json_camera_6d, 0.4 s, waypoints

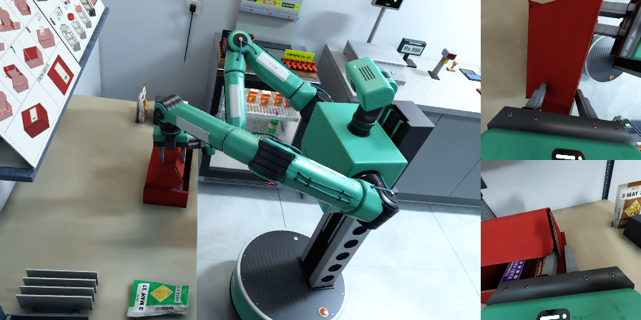R -217 -59 1428, -99 12 6, -3 -67 74, 16. L -230 -4 1287, -7 73 68, 100 3 7, 59. Base. Camera 1052, 20 -72 -66
{"right": {"position": [-0.217, -0.059, 1.428], "rotation": [-0.126, -0.730, -0.671, -0.033, -0.673, 0.739], "gripper": 0.016}, "left": {"position": [-0.230, -0.004, 1.287], "rotation": [-0.033, -0.680, 0.733, 0.997, 0.032, 0.074], "gripper": 0.059}, "base": [0.000, 0.000, 0.000]}

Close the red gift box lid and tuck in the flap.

{"right": {"position": [-0.166, -0.111, 1.458], "rotation": [-0.374, -0.658, -0.654, -0.040, -0.693, 0.720], "gripper": 0.021}, "left": {"position": [-0.223, 0.013, 1.302], "rotation": [-0.032, -0.680, 0.732, 0.965, 0.171, 0.201], "gripper": 0.058}, "base": [0.000, 0.000, 0.000]}
